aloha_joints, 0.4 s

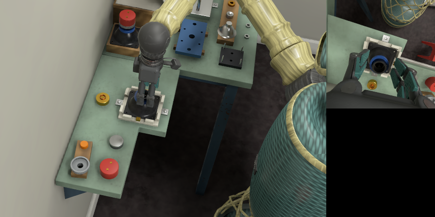R joints 116 49 85 125 111 92 -104, 561 -133 82, 1 0 -100, 0 100 0, 67. Torso joints 429. Camera 439 853 1273, 4 -62 -79, -98 -18 9
[2.016, 0.849, 1.477, 2.174, 1.943, 1.604, -1.823, 0.60, 0.429]

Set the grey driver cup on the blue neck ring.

[2.012, 0.704, 1.499, 2.056, 1.962, 1.605, -1.795, 0.60, 0.429]
